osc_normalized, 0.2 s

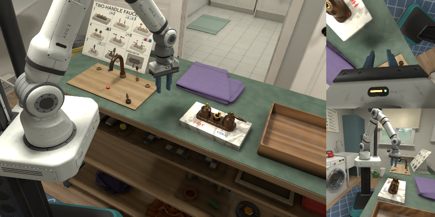R 404 308 131, 4 -3 -100, -81 -59 -1, 35. Base. Camera 461 -622 753, -5 79 -61, 99 10 6

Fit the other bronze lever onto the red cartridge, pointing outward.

[-0.275, 0.076, -0.038, -0.008, 0.006, -0.124, 0.36, 0.000, 0.000, 0.000]
